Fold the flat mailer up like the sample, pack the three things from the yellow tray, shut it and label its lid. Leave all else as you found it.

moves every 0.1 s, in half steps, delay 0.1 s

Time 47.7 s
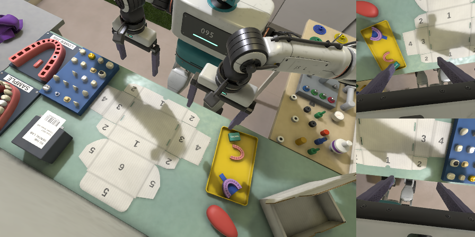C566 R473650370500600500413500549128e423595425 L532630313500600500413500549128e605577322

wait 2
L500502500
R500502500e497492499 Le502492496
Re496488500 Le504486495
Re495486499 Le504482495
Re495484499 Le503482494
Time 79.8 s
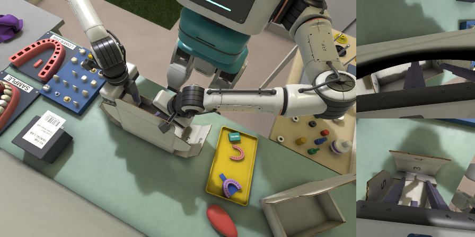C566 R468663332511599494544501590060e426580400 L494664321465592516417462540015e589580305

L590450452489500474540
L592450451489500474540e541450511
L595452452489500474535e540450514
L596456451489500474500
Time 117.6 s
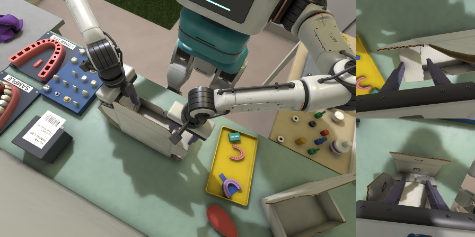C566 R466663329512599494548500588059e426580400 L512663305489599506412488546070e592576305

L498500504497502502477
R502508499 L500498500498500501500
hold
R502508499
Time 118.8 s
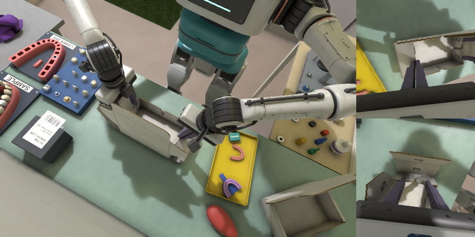C566 R466663329511599494548500588059e426580399 L514655305468594515417465544004e609579305

L524470493517502529540
L516480495511500519540
L505494497504500507540
L499500498500500500540
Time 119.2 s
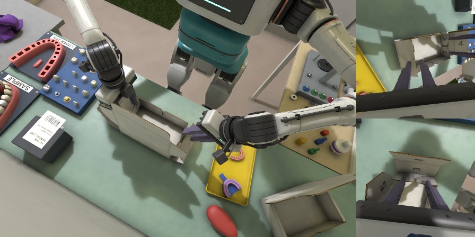C566 R466663329511599494548500588059e426580399 L518650304455586523424450541044e620584307

L499502498499500498526
hold
R500508500
hold
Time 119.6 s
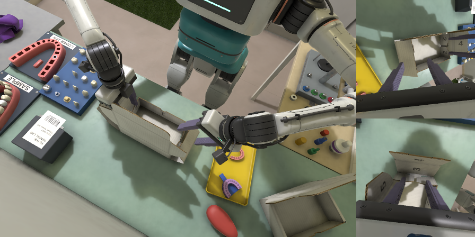C566 R466663329511599494548500588059e427580399 L518650304456587523424450541070e620584307

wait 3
L500500500
hold
hold
R500516500 L520514486505500509500
R500524500499496503500 L536530474510500517500
R500526500 L535546473512498521500
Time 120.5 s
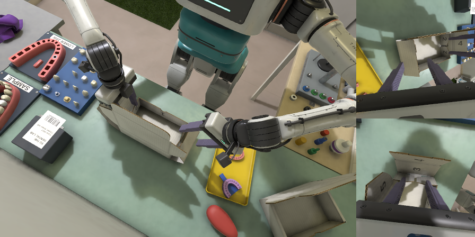C566 R466663328511599493547501588058e427580399 L522653301451583526427444540070e625588309

L515552482511498519500e527538510
L487554498507500512500e497528499
L466546513
L458526520
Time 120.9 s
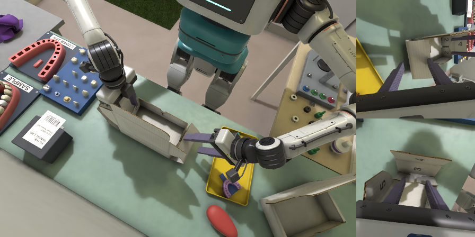C566 R466664328510599493547501588058e427580399 L520664301443576530433435536070e626595309

L460504519
L463488517
L467480515
L472490512498500497500
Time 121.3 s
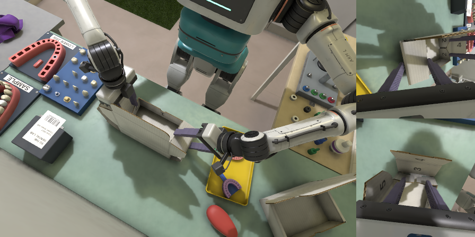C566 R466664328510599493547501588058e427580399 L513662305443577530433436536070e621594307

L477502509496500493500
L484506505
hold
L493508500503500501490
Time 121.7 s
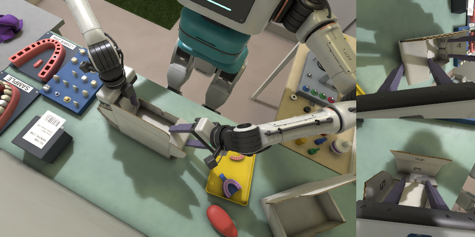C566 R466664328510599493547501588058e427580399 L511661306446579528430439538072e618592306

L495508499503500501490
L495506499502500503490
hold
L488500503503500505490
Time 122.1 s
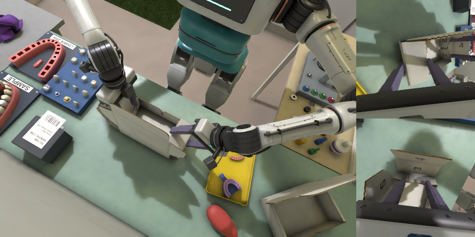C566 R466664328510599493547501588058e427580399 L511662305447580528429440538067e617592306

L489500504503500505490
L490500503503500505490
hold
L487496505504500507490
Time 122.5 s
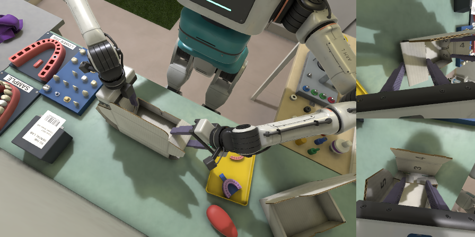C566 R466664328510599493547501588058e427580399 L511663305448581528429441538063e617592306

L489496504504500507490
L489496504504500507490
L489496504503500505490
L489496504503500505490
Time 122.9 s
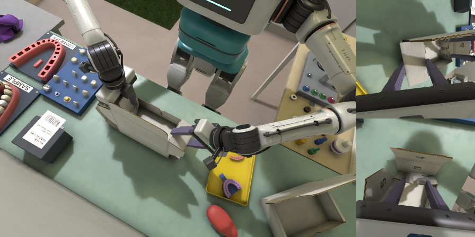C566 R466664328510599494547501588058e427580399 L511663305448581527429441538059e617592306

hold
hold
L489496504504500507511
hold
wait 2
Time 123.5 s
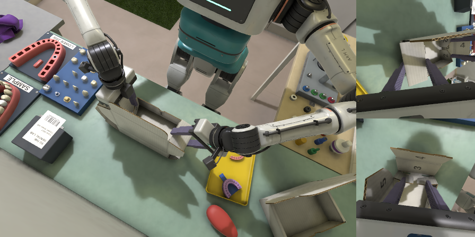C566 R466664328510599493547501588058e427580399 L511662306447580528429441538067e617592306

hold
hold
L494496501e499494498
L482482506e492486498
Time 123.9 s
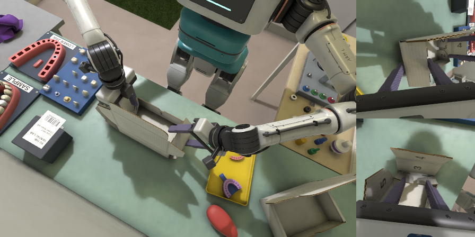C566 R466664328510599493547501588058e427580399 L510662306446579528430439537070e617592306

Re501508497 L481480507497500495491e479478496
L490498503492500482500e464468493
L500514500488500475482
L502518496486500471500
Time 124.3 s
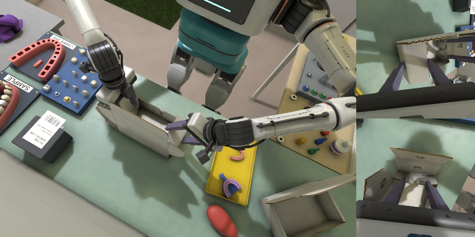C566 R466664328510599494547501589058e427580399 L508661307455586523424450541061e610586305

L501518497486500471490
L504522495486500471490
L506522494490500478490
hold
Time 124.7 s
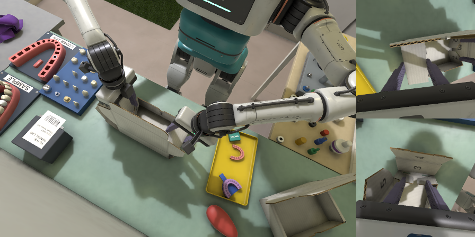C566 R466664328511599493547501589058e427580399 L509662307473595513416470545061e599579305

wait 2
L497514499
L497514499503500501510
L497514499503500501506
hold
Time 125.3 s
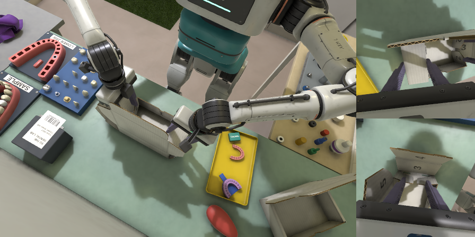C566 R466664328511599493547501588058e427580399 L509662306475596513415471545061e598579305

hold
hold
L499504498501500502500
L499498498504500507500
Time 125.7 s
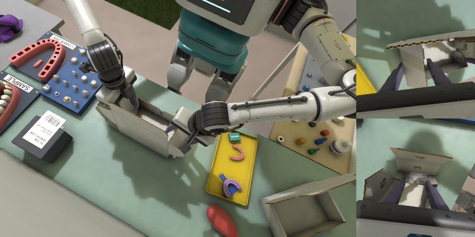C566 R466664328511599493547501589058e427580399 L509664307474596514416471545067e598580305

L497494499511500519500
L496490500514500529500
L496488500515500530500
L495488499515500530500e550528506
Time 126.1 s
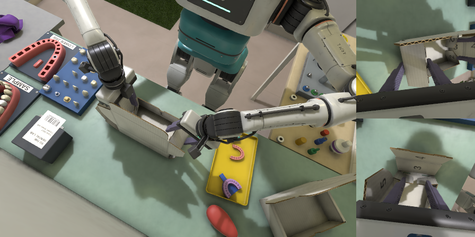C566 R466664328511599493547501589058e427580399 L509662307458588522422452542067e609586305

Re500508496 L495488499517500529500e546532508
L495488499517500529500
L495488499515500530500
L495492499511498523500
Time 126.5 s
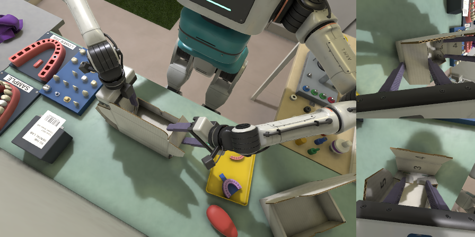C566 R466664328511599493547501589058e427580399 L508659307440573532436432535068e619594307

hold
hold
hold
L497502499500500500490
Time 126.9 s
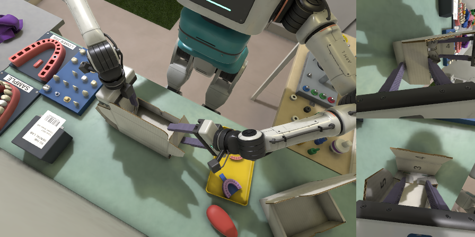C566 R466664328511599493547501588058e427580399 L508658307436570533439428533068e621596307

L497502499500500500490
L497502499502500499490
L499510498502500499493
hold
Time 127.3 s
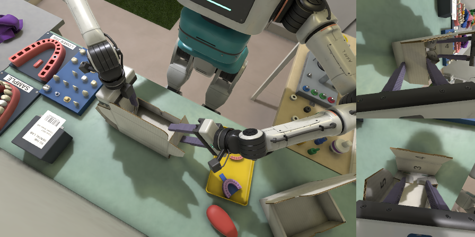C566 R466664328511599493547501588058e427580398 L508657307436569533439428533058e621595307

hold
hold
hold
L499510498502500499526
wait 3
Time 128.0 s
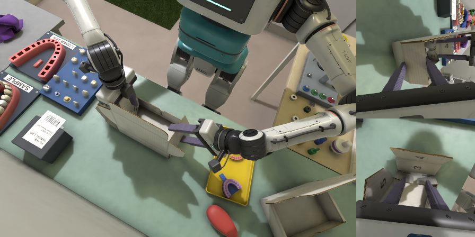C566 R466664328511599493547501588058e427580398 L508657307436569533439428533058e621596307

L497510499
hold
L514494492
L539478480
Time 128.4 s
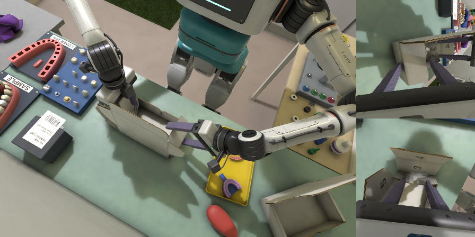C566 R466664328511599493547501588058e427580399 L508658307436569534439428533084e621596308

R498524504 L563474466
R494524506 L579486457
R491524505 L577512458500500500460e544498521
L563536466500500500460
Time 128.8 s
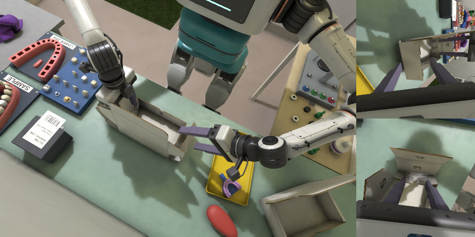C566 R466664328511599493546501589058e427581399 L523654299436569533439428533084e632595312

L540540477501500497460
L517524490
hold
L497502499500500500473
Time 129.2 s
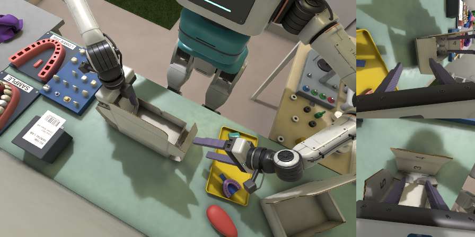C566 R466664328511599493546501589058e426581399 L530660295436569534439428532058e634596313

hold
hold
hold
hold
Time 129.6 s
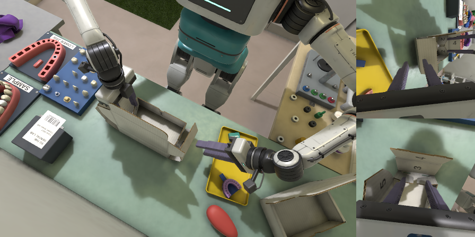C566 R466664328511599493546501589058e426581399 L530660295436569533439428532042e634597313

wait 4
L496502498
hold
hold
hold
R495526503 L467524515503500505500
R498526501 L438540529507500512500
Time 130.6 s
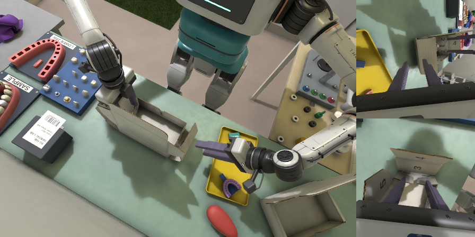C566 R466664328511599493546501589058e426581399 L529660296436569533439427532042e632598312

L436528530
L449504520
L455492519496500493500
L458490520492500486500e461468481
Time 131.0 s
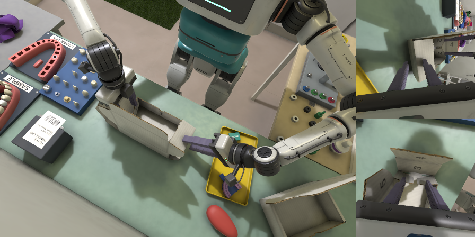C566 R466664328511599493546501589058e427581399 L517664302433565535442424530042e626600310

L460490519489500477500
L463494517485500470500
L476502510484500468500
L488508503484500468500
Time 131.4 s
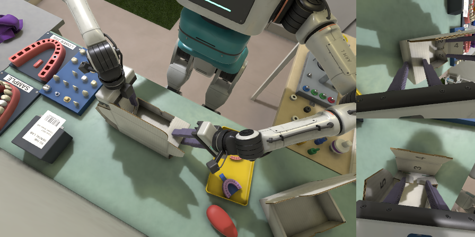C566 R466664328511599494546501589058e427581399 L509662307446580528430439538042e614589305

L497512499485500467500
L499514498485500467500
L498518497484500468500
L498520497483500466500e423460503
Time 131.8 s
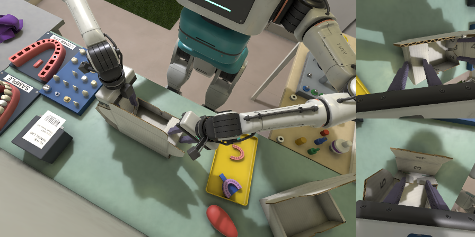C566 R466664328511599494546501589058e427581399 L508664307468593517418463544042e600581304

L501524497483500466500
L502526496483500466508
L509530492484500468500
R498526501 L515530489486500471500
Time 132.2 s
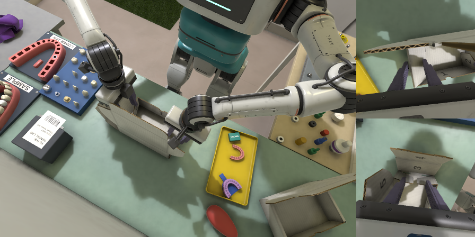C566 R466664328511599494546500589059e427581398 L509669306492600504412491547042e583576306

L511526491492500482500
L504522495496500493460
L501512497499500498460
L499502498500500500460
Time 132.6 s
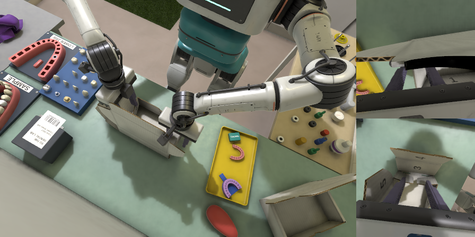C566 R466664328511599494546500589059e427581399 L511674305503600498412503547050e578577307

L499496498500500500460
L499494498
L499496498
hold
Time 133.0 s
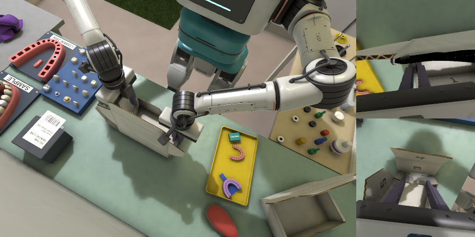C566 R466664328511599494546500589059e427581399 L511673305502600498412502547009e579576307

hold
L499500498501500497497
hold
hold
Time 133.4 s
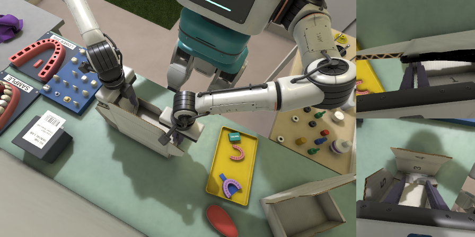C566 R466664328511599494546500589059e427581399 L511672305502600498412502547008e579576307

hold
L496506498
L496510498500500500512
hold
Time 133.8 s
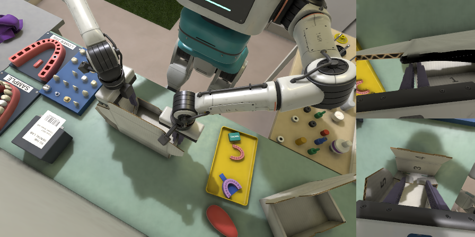C566 R466664328511599494546500589059e427581398 L511673305502600499412502547008e579577307

hold
hold
hold
hold
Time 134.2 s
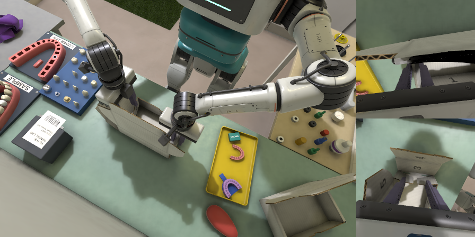C566 R466664328511599494546500589059e427581398 L510673305501600499412502547020e578577307

L501502497501502497516
L502492496499512494500
L503480498496522493510e488480507
L505482497495530491500
